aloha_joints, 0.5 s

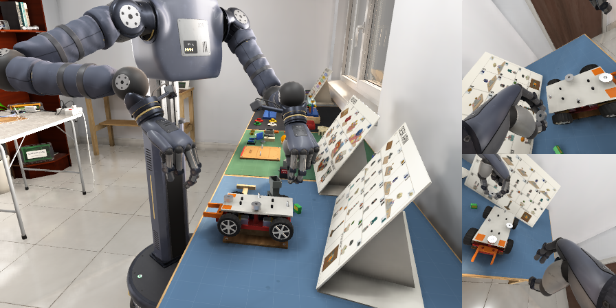R joints 9 69 -24 117 51 -53 24, 471 -331 942, 0 0 -100, 97 26 0, 36, tips 15 21 124, 24 72 125, 6 72 125, -10 40 66, -21 40 59. L joints 37 5 -46 82 25 -68 11, 570 -51 891, -1 -2 -100, -80 60 0, 17, tips 13 -28 125, 24 -58 126, 6 -61 125, -10 -43 56, -22 -42 51. Torso joints 780. Base. Camera 996 -687 1216, -68 66 -33, 70 72 0
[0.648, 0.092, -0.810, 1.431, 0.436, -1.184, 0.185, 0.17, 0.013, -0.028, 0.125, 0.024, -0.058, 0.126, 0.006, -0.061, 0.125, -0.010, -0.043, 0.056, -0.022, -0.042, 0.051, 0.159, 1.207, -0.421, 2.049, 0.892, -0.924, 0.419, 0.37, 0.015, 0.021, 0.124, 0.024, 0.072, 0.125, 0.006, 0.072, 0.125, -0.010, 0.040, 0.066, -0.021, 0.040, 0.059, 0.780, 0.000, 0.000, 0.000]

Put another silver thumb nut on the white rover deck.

[0.786, -0.030, -0.927, 1.120, 0.514, -1.016, 0.167, 0.02, 0.015, -0.043, 0.120, 0.022, -0.051, 0.123, 0.006, -0.054, 0.123, -0.010, -0.043, 0.056, -0.021, -0.042, 0.051, 0.158, 1.208, -0.421, 2.050, 0.892, -0.924, 0.421, 0.37, 0.016, 0.021, 0.124, 0.024, 0.072, 0.125, 0.006, 0.073, 0.125, -0.010, 0.040, 0.066, -0.021, 0.040, 0.058, 0.780, 0.000, 0.000, 0.000]
